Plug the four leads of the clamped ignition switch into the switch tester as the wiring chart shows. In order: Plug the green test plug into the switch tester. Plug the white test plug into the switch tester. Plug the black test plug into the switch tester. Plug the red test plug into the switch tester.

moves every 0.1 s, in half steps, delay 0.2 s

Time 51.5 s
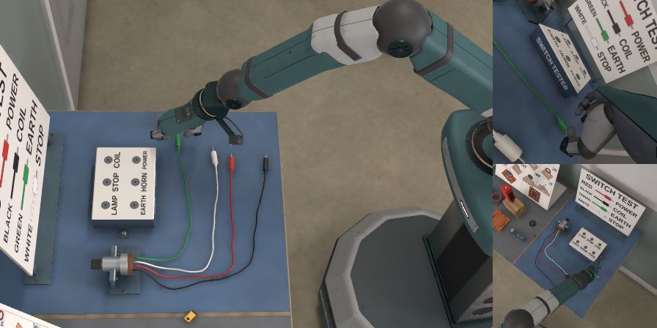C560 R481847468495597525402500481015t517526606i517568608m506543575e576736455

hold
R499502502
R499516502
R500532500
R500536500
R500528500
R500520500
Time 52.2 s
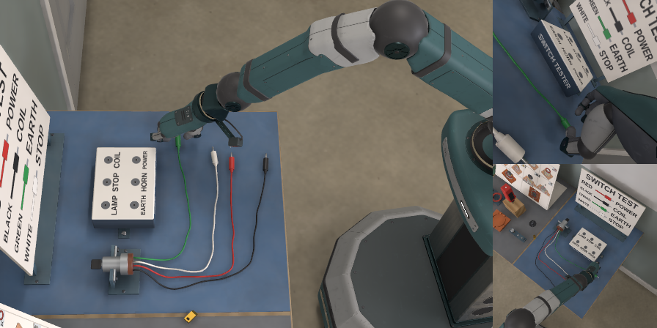C560 R481851468495597525402500481015t517526606i517568608m506543575e574739455

R500514500
R500508500
hold
hold
Rt500505500i500496501
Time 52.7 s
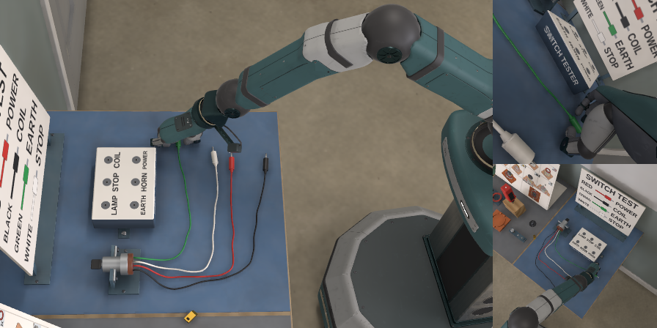C560 R481854468495597525402500481015t517526606i517568607m506543575e573740455

hold
hold
Ri500495500
Rt500501500i501495500
Rt500497500i501495500
Rt500496500i501496500
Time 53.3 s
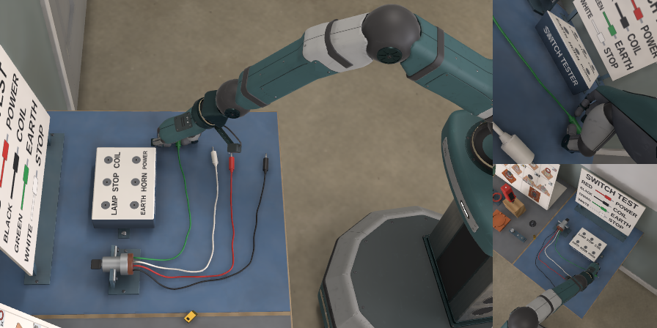C560 R481854468495597525402500481008t517531606i518564607m506543575e573740455

Ri500496501
Ri500496501
Ri500496501
Ri501495500
hold
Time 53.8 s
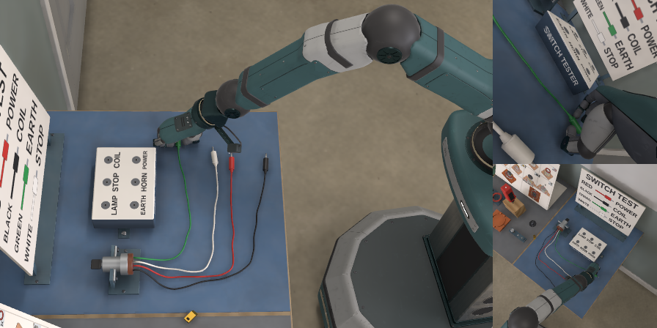C560 R481854468495597525402500481009t517527606i518559608m506543575e573740455

Ri500495500
Ri500496500
Ri500500501
Rt500503499i500499499m500500499
Rt500506498i500497498m500500497
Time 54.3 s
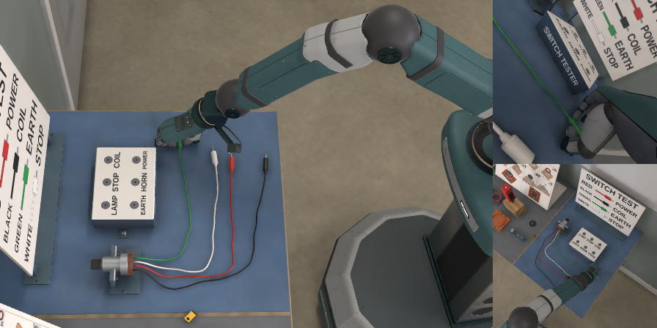C560 R481854468495597525402500481006t517527606i519554607m506543575e573740455

Rt501506498i501495497
Ri501496498m500500497
Rt500504499i501495498m500500497
R503500500m500500497
R503494500m500500497
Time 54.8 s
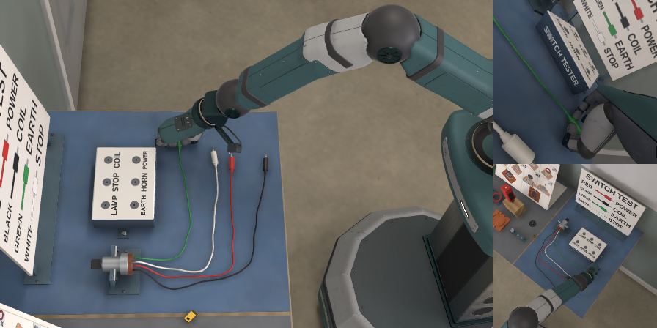C560 R481854468495597525402500481002t518532606i519554607m506543571e573740455

R502486501t500502498i501494497m500500497
R500474503t500500499i501495498m500500497
R500476500t499498499i500497499m500500497
R500486500i500496498m500501498
Rm500501500
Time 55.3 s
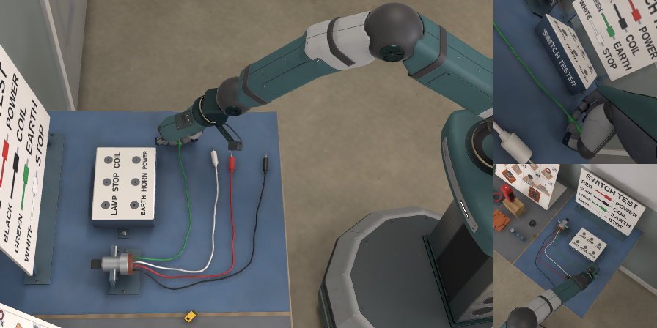C560 R481851468495597525402500481002t518532606i519554608m506544566e574738455

Rt500501499
hold
R500490497499502502500
R496472492496506505500
R491450482488514511500
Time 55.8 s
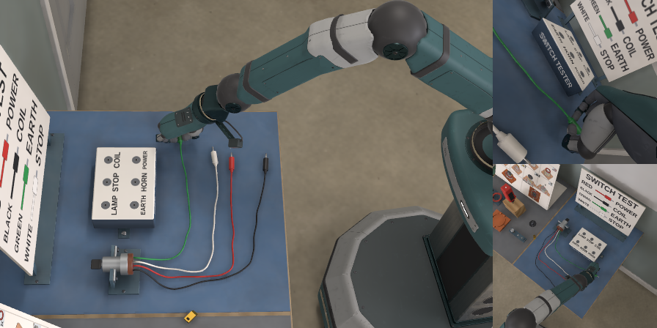C560 R481850468495597525402500481004t517530606i519553607m506544566e575737455

R487434472476526520500
R481428459464536525500
R479434450455540530500m500500501
R477444446448542535500
R480458445444540534500t500502499
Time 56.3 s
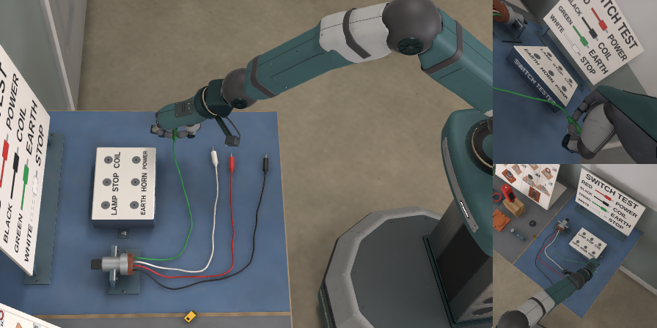C560 R477835461484598507401483503004t517530606i519553607m506544566e581729452

R480468445441536535500t500503499m500500499
R480478445438532535500i501496498m500500498
R479486447435530532500t500503498i501495497m500500497
R480496445434524531500t500503498i501494497
R477504446431520531500
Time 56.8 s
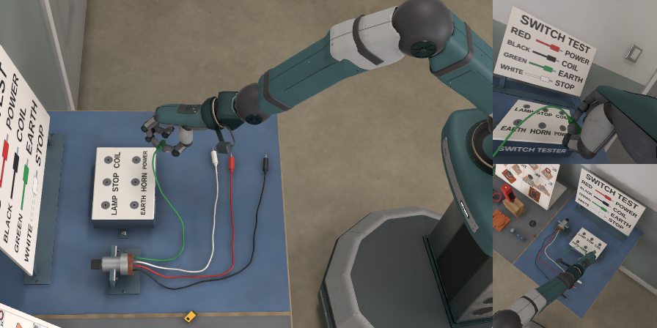C560 R471825445452582469417469547003t518532606i519554608m506544565e581729448

R477514443429516530500m500501499
R474526443431512529500
R472536446439506525500
R472540455451502519500
R476534466470500512500
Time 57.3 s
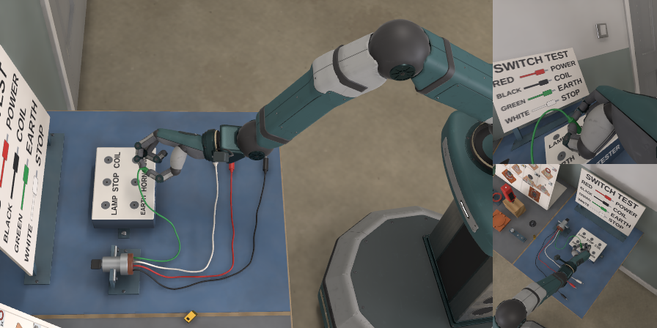C560 R464827430429539441433488573003t518532606i519554608m506545563e571743442

R485524480485500506500t500502498i501495497
R492512491t500500499i501496498
R495506496t500499499i501497498m500499502
R497502497500500500500m500499503
hold
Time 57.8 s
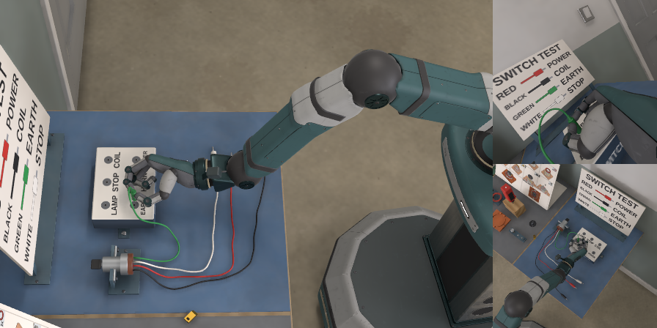C560 R459832423427521435433497574003t518532606i519554608m506545563e566752440

Rm500500502
hold
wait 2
R500504500
R500508500501500498500
R500512500
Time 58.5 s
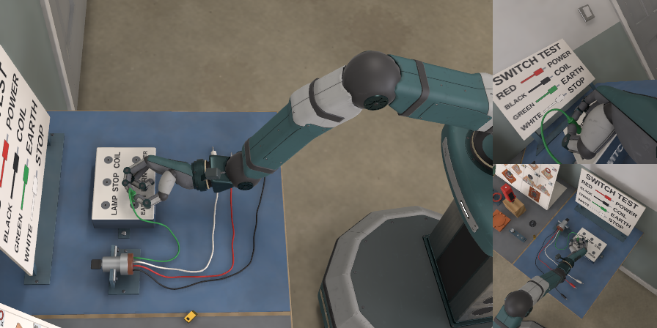C560 R459833423427521435433498574004t518530606i519553607m506544566e566752440

R500510500
R500510500
R500506500
hold
hold
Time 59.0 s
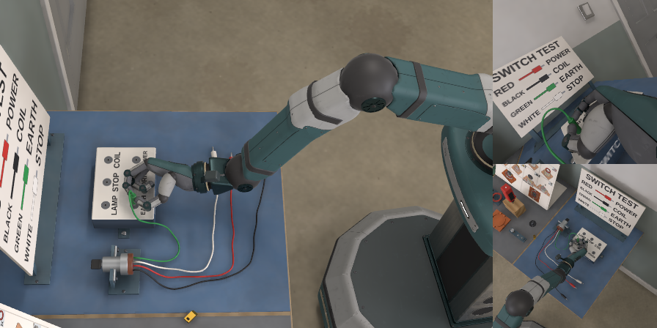C560 R459836423427522435433498574004t518530606i519553607m506544566e565754440

R500502500t500503499i501496498
R502504501t500506498i501493497
Ri501493496m500500498
R500506500t500506497i501492495
R500508500t499507495i501489493m500500497
R501508498502500501500t499509494i501488492
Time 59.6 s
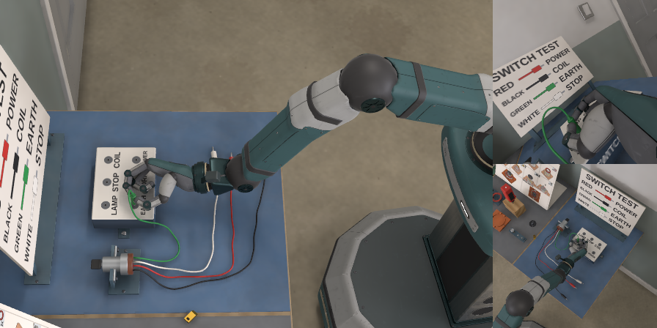C560 R459836423427522435433498574002t519533607i520554608m506545565e565754440

R500508500t499510493i501487491
R500510500t500512492i502485489
R501516498504500501500t500513492i503483488
R504520498505498504500
R504526498505500504500m500501500
